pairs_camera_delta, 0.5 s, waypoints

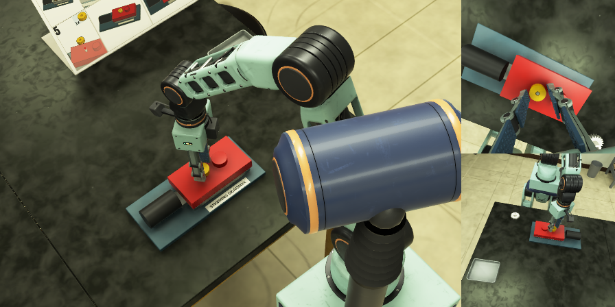R -65 25 1447, 8 56 83, 18 -82 54, 39. Base. Camera 1295, -9 -56 -83

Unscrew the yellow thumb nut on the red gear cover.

position x=+0 y=+0 z=+0 rotation rx=-0.3 ry=-1.7 rz=-2.5 grip=-39 | base forward=+0 left=+0 turn_left=+0.0
